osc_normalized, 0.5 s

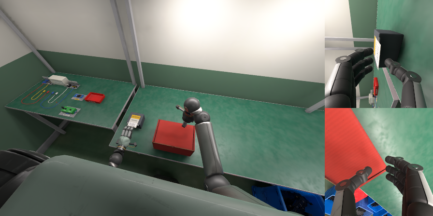R 532 -70 945, 20 -8 -98, 88 -42 22, 30, tips 0 -25 145, 23 22 146, 0 23 146, -23 23 146. L 450 340 811, 98 3 -18, -18 0 -98, 25, tips 0 22 145, 23 -21 146, 0 -21 146, -23 -21 146. Base. Head 12 52. Camera 126 18 1581, 60 13 -79, 21 -98 0

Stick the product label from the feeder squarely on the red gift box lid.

[0.000, 0.000, 0.000, 0.000, 0.000, 0.000, 0.52, 0.000, 0.000, 0.000, 0.000, 0.000, 0.000, 0.000, 0.000, 0.000, 0.000, 0.000, 0.000, 0.111, 0.000, -0.006, 0.000, 0.000, 0.000, 0.79, 0.000, -0.038, -0.001, 0.000, 0.038, 0.000, 0.000, 0.050, 0.000, 0.000, 0.048, 0.002, 0.000, 0.000, 0.000, 0.000, 0.000]
